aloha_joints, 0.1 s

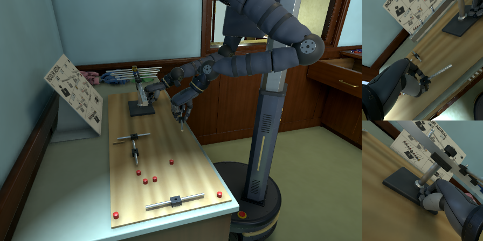R joints 16 -3 -55 67 -12 -23 28, 474 166 791, 26 24 -93, 71 60 36, 0, tips 34 68 99, 20 42 63, 5 40 64, -10 37 58, -22 37 54. L joints -60 11 18 134 1 -44 33, 192 363 864, 0 1 -100, -89 -47 0, 8, tips 15 -30 124, 15 -62 125, 7 -44 67, -9 -40 59, -21 -39 53. Torso joints 825. Base. Camera -166 1140 1298, 37 -80 -46, -91 -42 -1
[-1.050, 0.192, 0.313, 2.342, 0.026, -0.764, 0.578, 0.08, 0.015, -0.030, 0.124, 0.015, -0.062, 0.125, 0.007, -0.044, 0.067, -0.009, -0.040, 0.059, -0.021, -0.039, 0.053, 0.279, -0.059, -0.955, 1.164, -0.204, -0.408, 0.492, 0.00, 0.034, 0.068, 0.099, 0.020, 0.042, 0.063, 0.005, 0.040, 0.064, -0.010, 0.037, 0.058, -0.022, 0.037, 0.054, 0.825, 0.000, 0.000, 0.000]

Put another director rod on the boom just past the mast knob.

[-1.029, 0.337, 0.285, 2.403, 0.111, -0.832, 0.525, 0.00, 0.016, -0.043, 0.120, 0.017, -0.049, 0.120, 0.007, -0.044, 0.065, -0.010, -0.041, 0.057, -0.021, -0.040, 0.052, 0.273, -0.070, -0.944, 1.119, -0.234, -0.387, 0.494, 0.00, 0.032, 0.058, 0.107, 0.020, 0.042, 0.064, 0.005, 0.040, 0.064, -0.010, 0.037, 0.058, -0.022, 0.037, 0.055, 0.824, 0.000, 0.000, 0.000]
